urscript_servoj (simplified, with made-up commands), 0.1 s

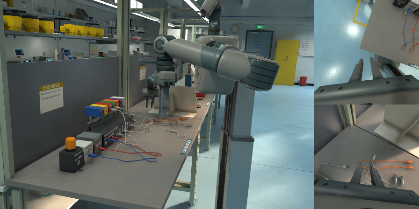R joints 56 85 -93 122 38 -85 135, 379 -627 939, 7 -56 -82, -99 -13 0, 27. L joints 128 99 -116 134 -86 102 -132, 333 496 1149, 0 0 -100, 20 -98 0, 27. Torso joints 852. Base. Camera 392 1532 1405, -3 -98 -21, -100 3 4
right: servoj([0.9740, 1.4758, -1.6188, 2.1373, 0.6645, -1.4779, 2.3596])
right: rq_move(202)
left: servoj([2.2381, 1.7257, -2.0197, 2.3409, -1.4932, 1.7889, -2.2977])
left: rq_move(202)
set_torso([0.852])
set_base([0.000, 0.000, 0.0000])

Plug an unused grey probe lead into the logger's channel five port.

right: servoj([0.9337, 1.5124, -1.6166, 1.9953, 0.7316, -1.3935, 2.4078])
set_base([0.000, 0.000, 0.0002])
